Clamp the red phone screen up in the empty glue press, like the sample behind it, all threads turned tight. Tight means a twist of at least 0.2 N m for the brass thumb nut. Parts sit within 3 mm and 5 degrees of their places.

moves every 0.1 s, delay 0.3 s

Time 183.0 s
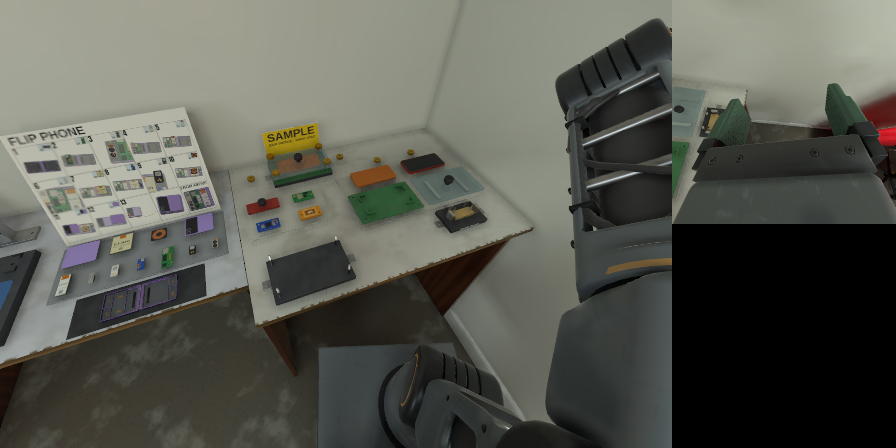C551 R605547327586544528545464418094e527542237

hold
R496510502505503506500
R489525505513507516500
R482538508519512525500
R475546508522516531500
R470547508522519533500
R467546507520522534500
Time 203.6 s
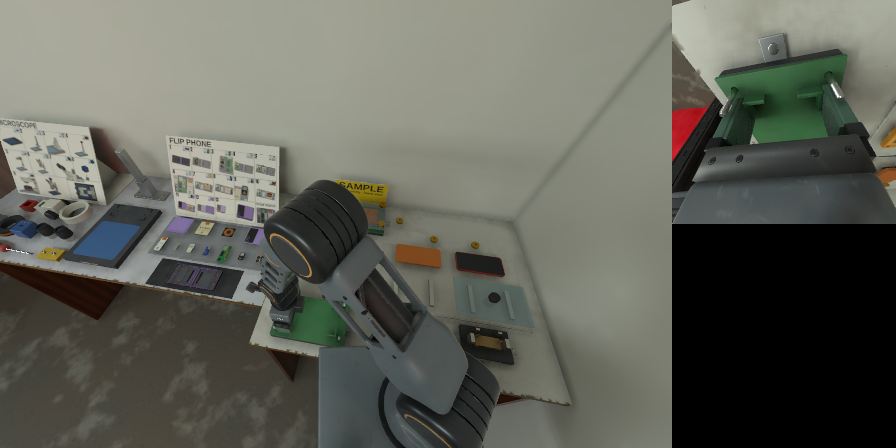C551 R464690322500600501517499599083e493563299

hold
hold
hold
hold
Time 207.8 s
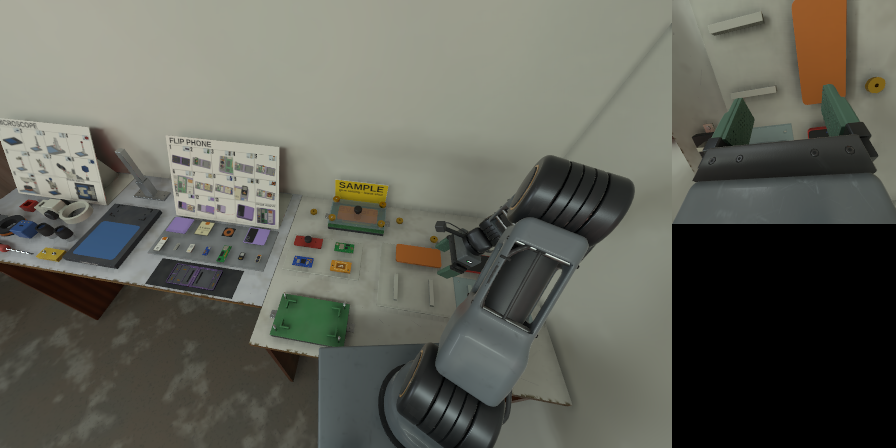C551 R581673357456590508518500598085e572562310

R546504513
R536506511500500500500
R524507508
R511504504
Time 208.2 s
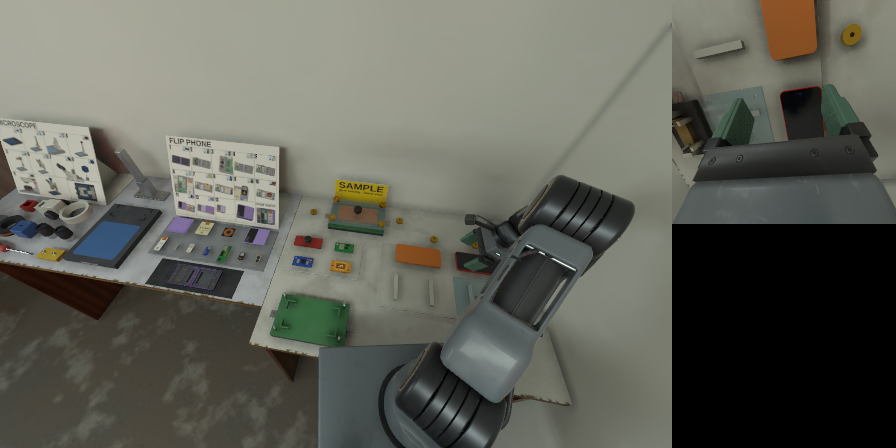C551 R603674363456589508518500598085e583573312

R504501501
hold
hold
R499510499
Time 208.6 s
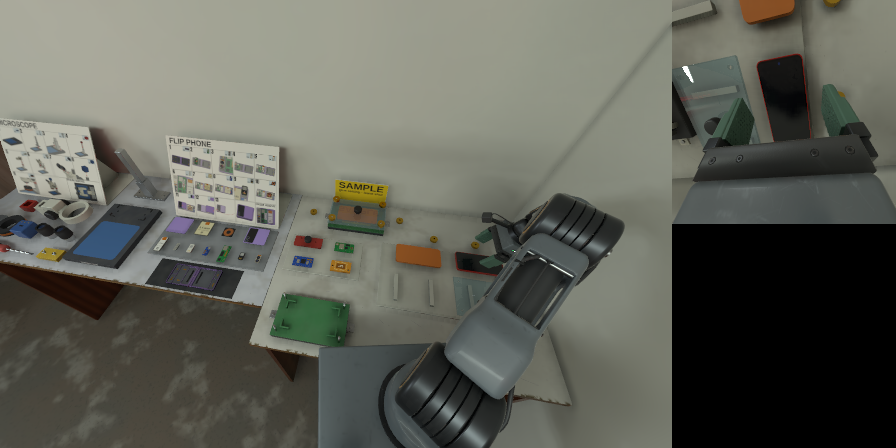C551 R615676367455589508518500598085e589582313

R499520497
R500525497
R500524498
R500520500
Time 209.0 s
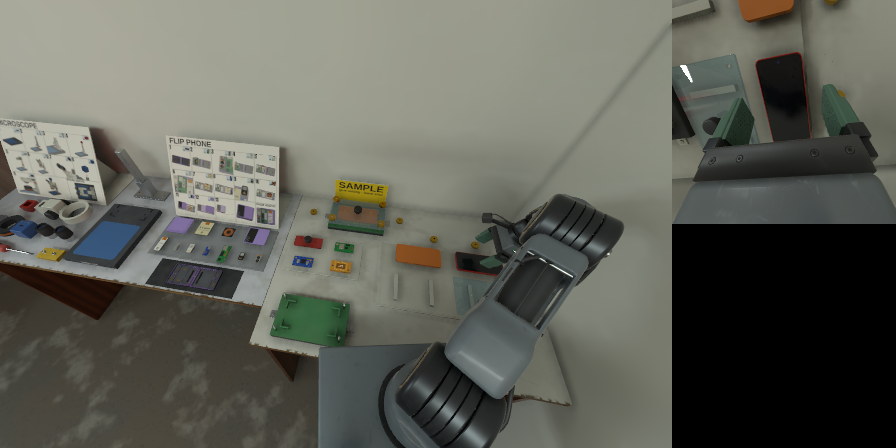C550 R615677367456589508518500598085e589583314

R500515500
R500508500
R500502500
hold
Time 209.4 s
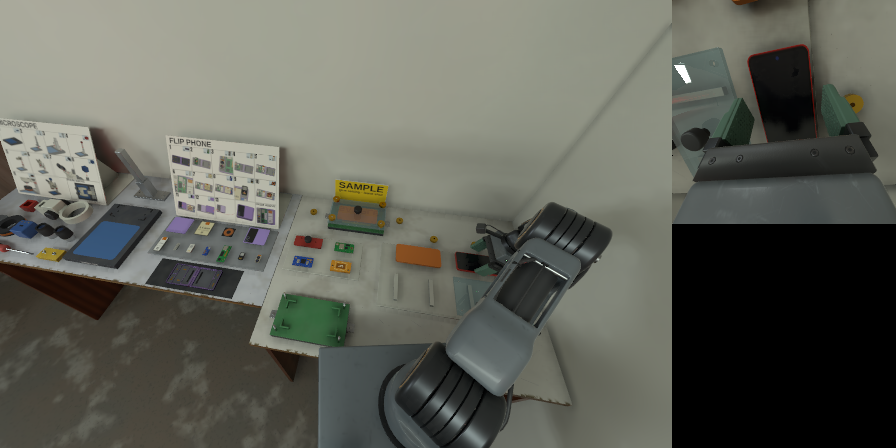C551 R615688366455589508518500598085e591589315

hold
R500500500500500500476
hold
hold
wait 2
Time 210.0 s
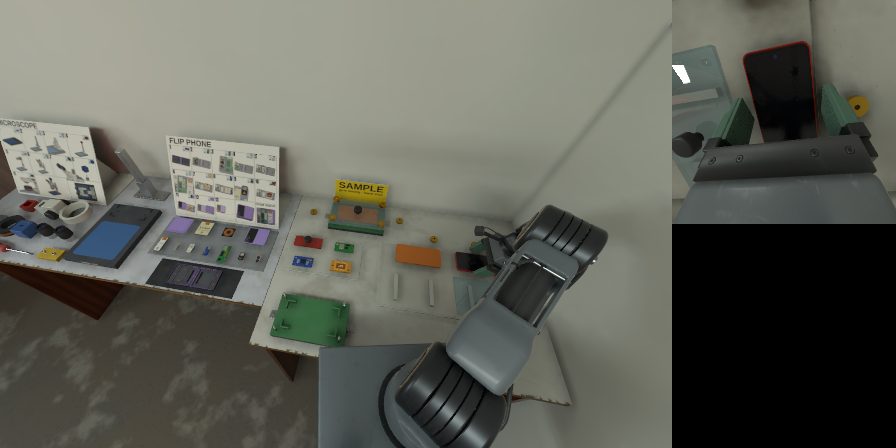C551 R615690366456589508518500598085e591591316

hold
hold
hold
R498483500
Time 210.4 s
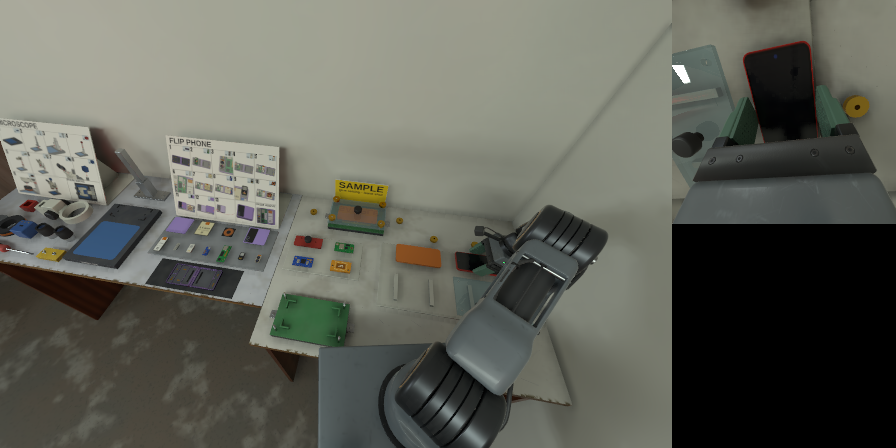C551 R615690366455589508518500598072e591591316

R494468499
R480463497
R463468494
R453477492
R448487491
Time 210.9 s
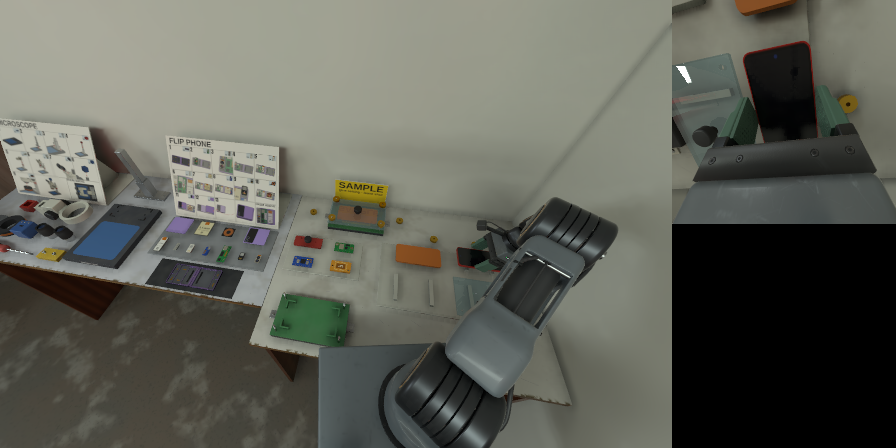C550 R613681365456589508518500598072e590585315

R446493491
R446496491
R446498491
R446500490
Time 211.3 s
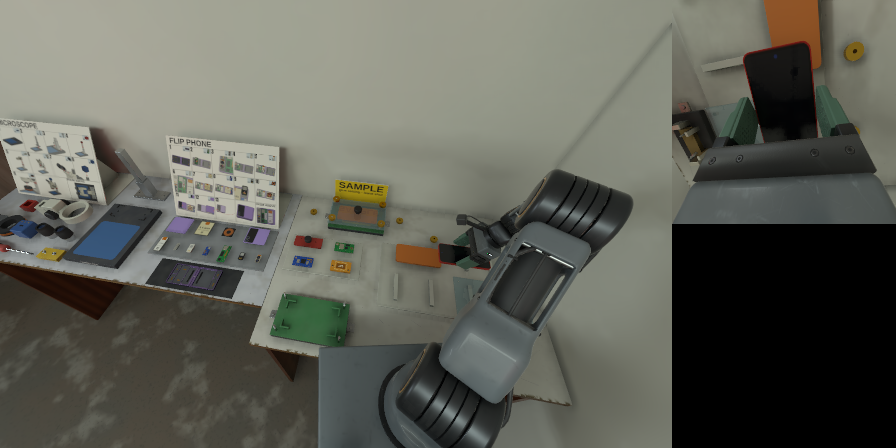C551 R592673362456589508519500598072e579569312

R446500489
R446499488
R447499487
R448499486
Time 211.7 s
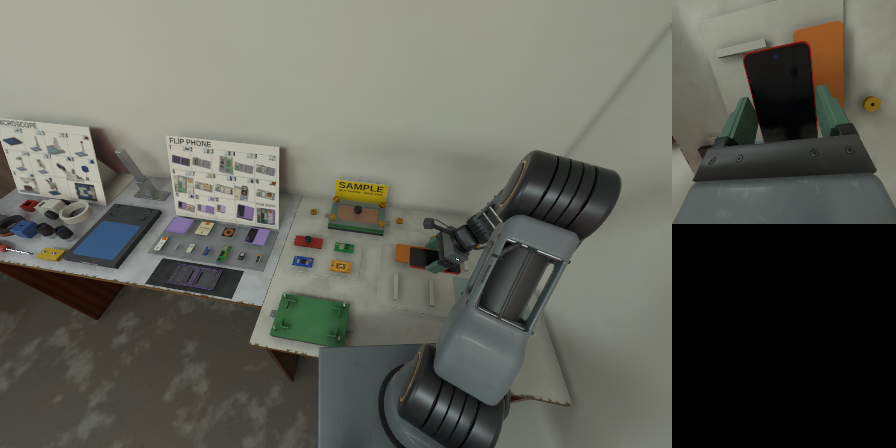C551 R567672358456589508518500598072e567560311

R448499485
R448499483500499500500
R448500482
R449500481
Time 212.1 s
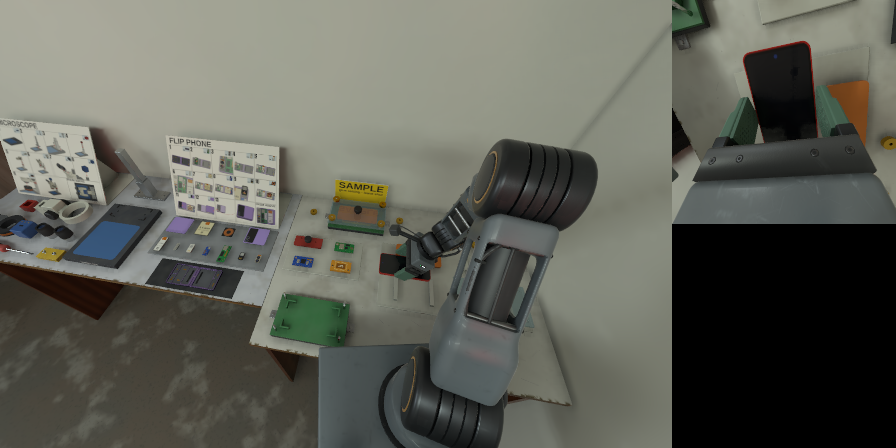C551 R544672352456589508518500598072e555554309

R450499479
R450499478
R451499477
R452500476
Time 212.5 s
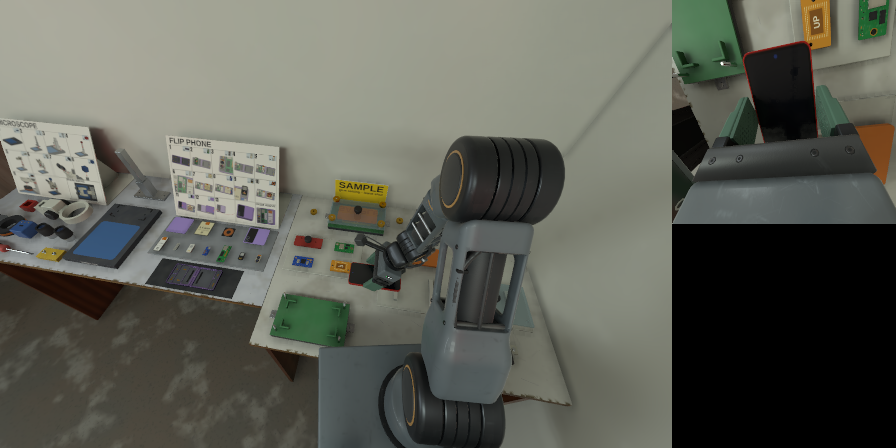C551 R521672344456589508518500598072e542550307

R452501475
R452502474
R453505474
R456508476
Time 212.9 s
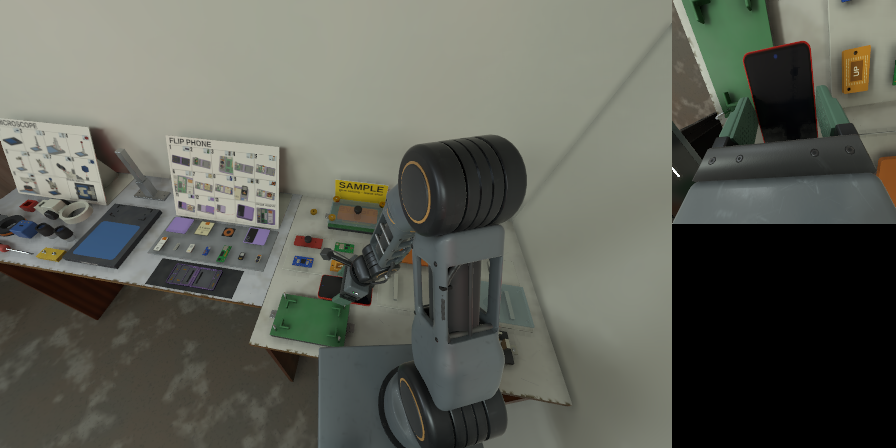C551 R499673333456589508518500598072e530548303

R468512483500500500500
R482515490
R492510497
hold
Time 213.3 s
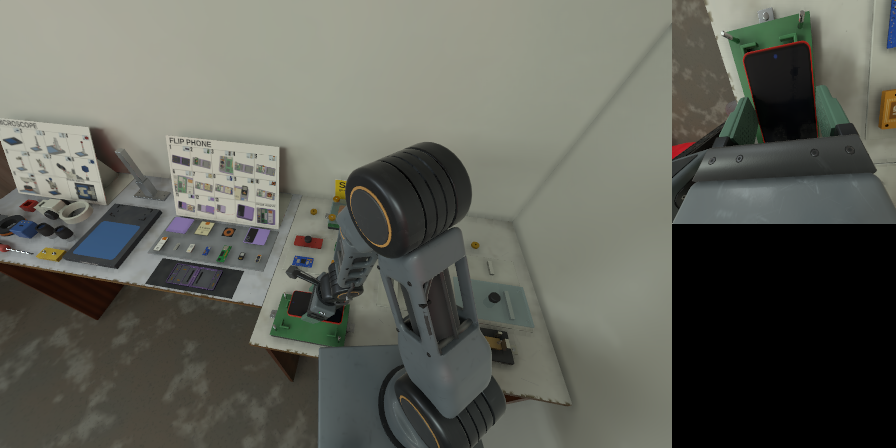C551 R479676322456589508518500598072e516549299

hold
hold
R500501500
R500503500
R500505500
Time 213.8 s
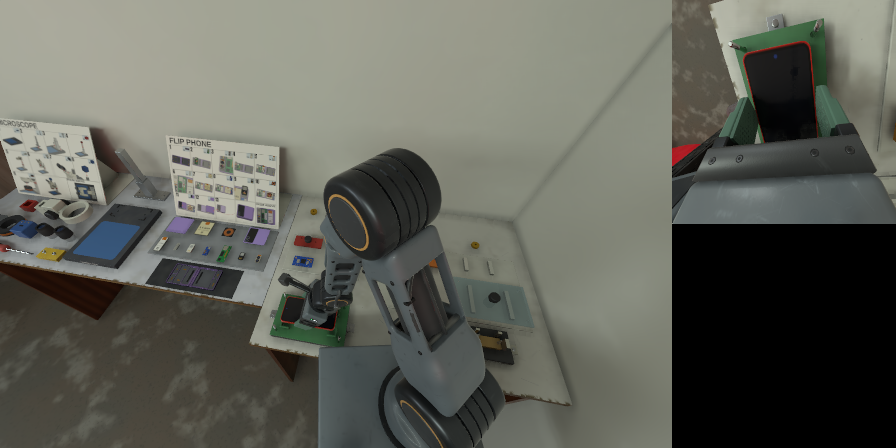C551 R476679320456589508518500598072e510552300

R500505500
R501505499
R501505499
R500505500
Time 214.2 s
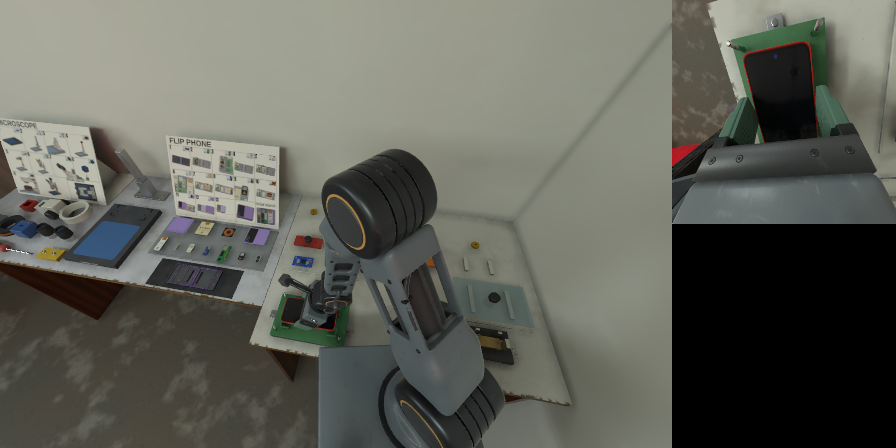C551 R476681320456589508518500598072e509553301

R500505500
R500505500
R500505500
R500505500
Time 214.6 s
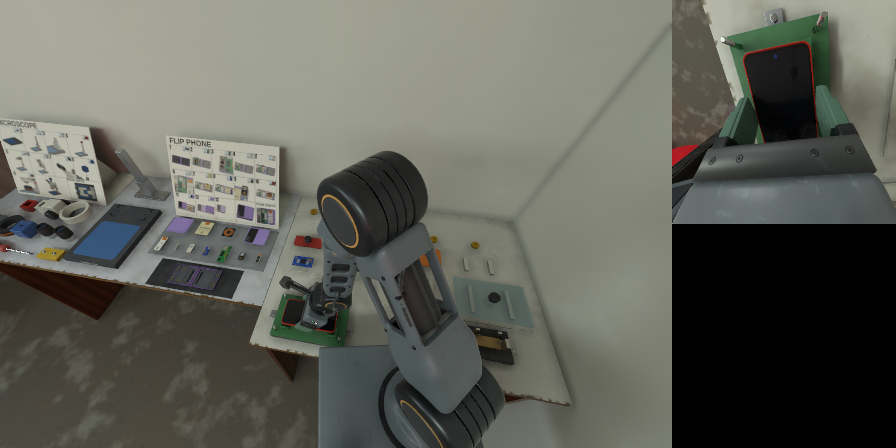C551 R476683320456589508518500598072e508555303

R501505500
R501505500
R500505500
R500505500
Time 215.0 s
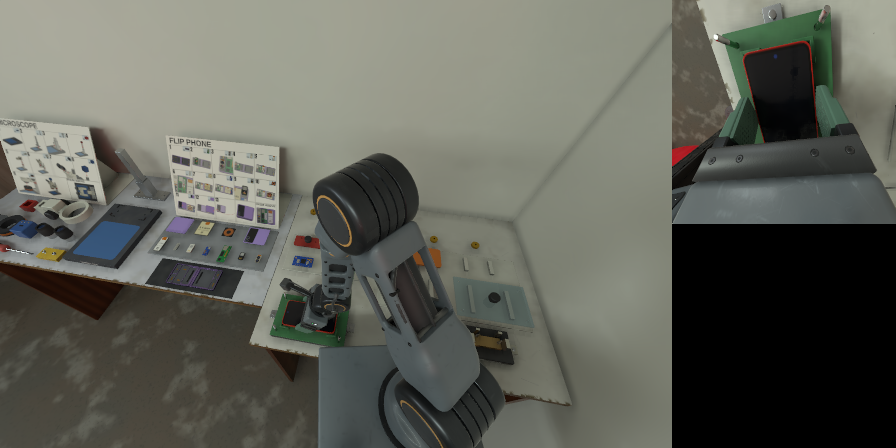C551 R476686320456589508518500598072e506557305

R500505500
R500505500
R500503500
R500499500
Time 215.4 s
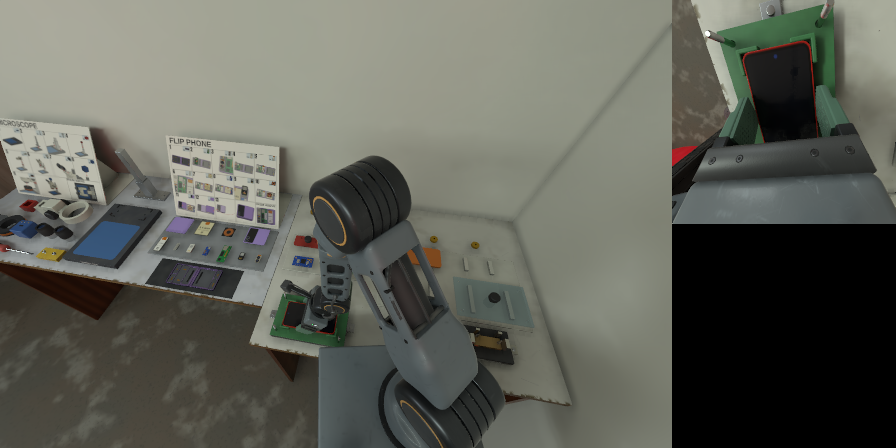C551 R476688320456589508518500598072e505559307

hold
hold
hold
hold
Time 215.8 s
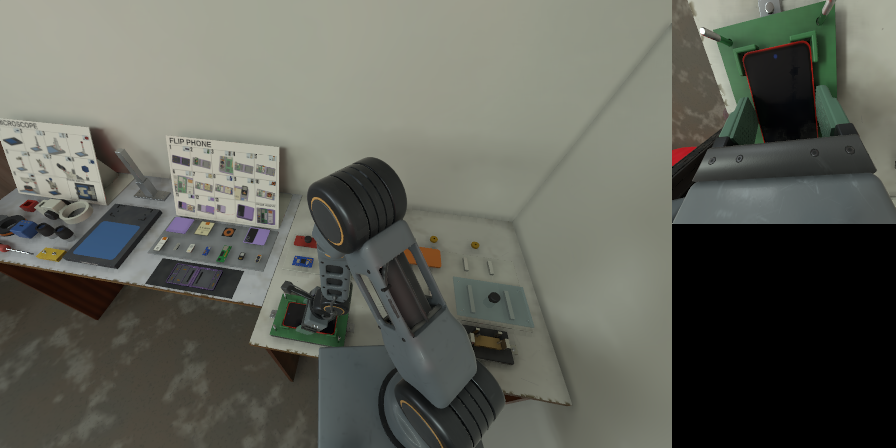C551 R476689320456589508518500598072e505560308

hold
R500500500500500501513
hold
hold
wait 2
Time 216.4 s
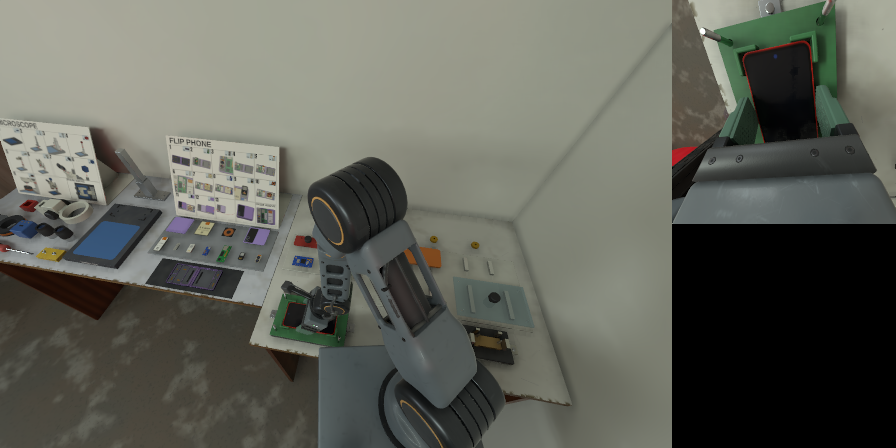C551 R476689320455589508518500598072e505561308

hold
hold
hold
hold
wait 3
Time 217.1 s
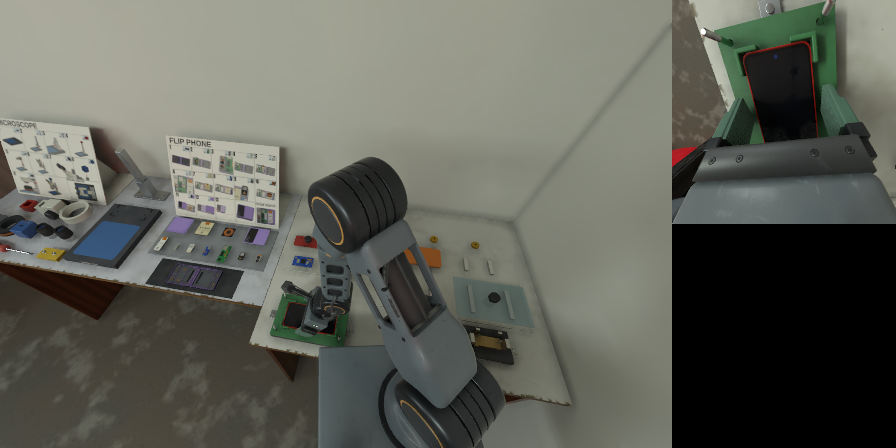C551 R476689320455589508518500598085e505561308

R501485500
R503471501
R515469508
R527473517
R537482523500500499500
R541490526
